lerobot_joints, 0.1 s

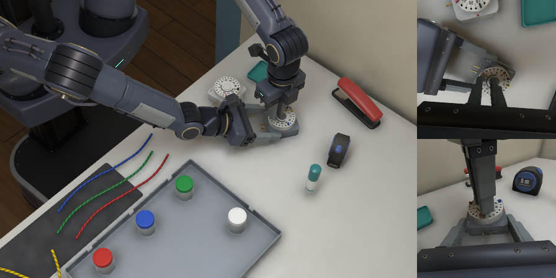R joints -8 68 12 85 130 26 2, 623 138 823, 54 76 -36, 81 -58 0, 74. L joints -6 57 4 55 -25 73 2, 629 147 865, 0 0 -100, 25 97 0, 14. Torso joints 450. Camera 1037 -607 1966, -36 44 -82, 77 63 0
{"right_j1.pos": -8.1, "right_j2.pos": 68.4, "right_j3.pos": 11.8, "right_j4.pos": 84.7, "right_j5.pos": 129.5, "right_j6.pos": 25.7, "right_j7.pos": 2.0, "right_grip.pos": 67, "left_j1.pos": -6.2, "left_j2.pos": 57.2, "left_j3.pos": 4.5, "left_j4.pos": 55.1, "left_j5.pos": -24.7, "left_j6.pos": 72.7, "left_j7.pos": 2.4, "left_grip.pos": 13, "t1.pos": 449.5}

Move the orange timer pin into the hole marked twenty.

{"right_j1.pos": -8.1, "right_j2.pos": 68.4, "right_j3.pos": 11.8, "right_j4.pos": 84.6, "right_j5.pos": 129.5, "right_j6.pos": 25.6, "right_j7.pos": 2.1, "right_grip.pos": 58, "left_j1.pos": -4.7, "left_j2.pos": 56.1, "left_j3.pos": 7.7, "left_j4.pos": 57.7, "left_j5.pos": -27.5, "left_j6.pos": 72.1, "left_j7.pos": -14.1, "left_grip.pos": 13, "t1.pos": 449.5}
